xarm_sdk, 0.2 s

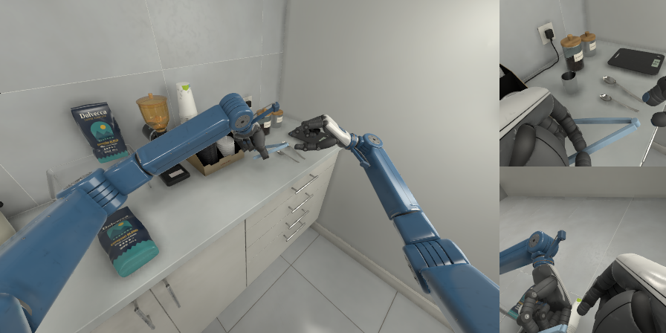R 842 -151 204, 7 92 -38, 4 38 93, 19, tips 21 38 177, 23 95 178, 8 62 106, -14 57 94, -30 56 84. L 818 -29 141, -3 -42 -91, -97 -19 12, 0, tips 25 -56 154, 26 -79 156, 9 -64 89, -14 -61 79, -31 -59 72. Camera 147 3 588, 80 4 -60, 5 -100 0
right.set_servo_cartesian([841.6, -151.0, 203.8, 112.2, -0.8, 175.3])
right.set_gripper_position(119)
right.move_thumb(21.2, 38.1, 176.8)
right.move_index(22.7, 95.1, 178.2)
right.move_middle(7.8, 61.8, 105.8)
right.move_ring(-14.0, 56.9, 93.7)
right.move_little(-30.0, 55.7, 84.3)
left.set_servo_cartesian([818.3, -29.3, 141.2, 172.5, -24.0, -75.8])
left.set_gripper_position(0)
left.move_thumb(24.6, -56.0, 153.7)
left.move_index(26.4, -78.7, 156.0)
left.move_middle(9.1, -64.0, 88.7)
left.move_ring(-14.2, -61.1, 79.2)
left.move_little(-31.2, -59.3, 72.1)

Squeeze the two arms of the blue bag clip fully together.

right.set_servo_cartesian([841.0, -150.4, 203.5, 112.2, -0.9, 175.3])
right.set_gripper_position(118)
right.move_thumb(21.4, 38.1, 177.0)
right.move_index(21.8, 94.9, 178.4)
right.move_middle(7.1, 61.8, 105.7)
right.move_ring(-14.1, 56.9, 93.7)
right.move_little(-29.6, 55.7, 84.3)
left.set_servo_cartesian([818.5, -29.2, 141.2, 172.5, -24.0, -75.8])
left.move_thumb(25.3, -61.3, 151.2)
left.move_index(27.5, -71.8, 152.0)
left.move_middle(9.1, -64.0, 88.6)
left.move_ring(-14.4, -61.5, 78.8)
left.move_little(-30.5, -58.9, 72.1)
